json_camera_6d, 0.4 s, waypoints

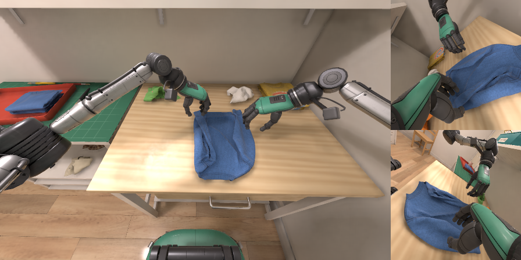R 219 -11 475, -8 63 77, -97 -23 8, 37, tips 14 21 124, 21 73 125, 4 73 125, -13 74 122, -27 75 110. L 4 -68 510, -2 58 82, -98 16 -14, 36, tips 15 -21 124, 21 -72 126, 4 -72 126, -13 -72 121, -28 -75 110. Base. Head 0 38. Camera 453, 0 -66 -75
{"right": {"position": [0.219, -0.011, 0.475], "rotation": [-0.229, 0.741, -0.632, -0.970, -0.229, 0.083], "gripper": 0.037, "thumb": [0.014, 0.021, 0.124], "index": [0.021, 0.073, 0.125], "middle": [0.004, 0.073, 0.125], "ring": [-0.013, 0.074, 0.122], "little": [-0.027, 0.075, 0.110]}, "left": {"position": [0.004, -0.068, 0.510], "rotation": [0.214, 0.799, -0.563, -0.977, 0.164, -0.138], "gripper": 0.036, "thumb": [0.015, -0.021, 0.124], "index": [0.021, -0.072, 0.126], "middle": [0.004, -0.072, 0.126], "ring": [-0.013, -0.072, 0.121], "little": [-0.028, -0.075, 0.110]}, "base": [0.000, 0.000, 0.000], "head": [0.001, 0.662]}

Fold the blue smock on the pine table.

{"right": {"position": [0.230, -0.060, 0.524], "rotation": [-0.207, 0.748, -0.630, -0.978, -0.159, 0.132], "gripper": 0.041, "thumb": [0.015, 0.018, 0.124], "index": [0.021, 0.074, 0.125], "middle": [0.004, 0.074, 0.125], "ring": [-0.013, 0.076, 0.122], "little": [-0.027, 0.078, 0.110]}, "left": {"position": [0.007, -0.016, 0.461], "rotation": [0.169, 0.750, -0.640, -0.986, 0.129, -0.108], "gripper": 0.033, "thumb": [0.015, -0.023, 0.124], "index": [0.021, -0.071, 0.126], "middle": [0.004, -0.071, 0.126], "ring": [-0.013, -0.072, 0.121], "little": [-0.028, -0.074, 0.110]}, "base": [0.000, 0.000, 0.000], "head": [0.000, 0.663]}
